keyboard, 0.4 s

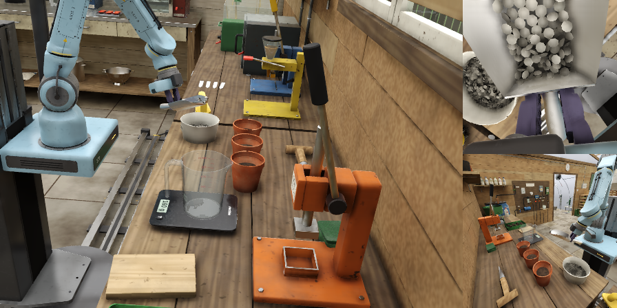R -144 507 1354, 32 90 -29, -66 0 -75, 17. Camera 668, 3 45 89, 100 -7 0

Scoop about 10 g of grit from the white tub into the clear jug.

> a1 r12 s102 i2 q3 j2 x17
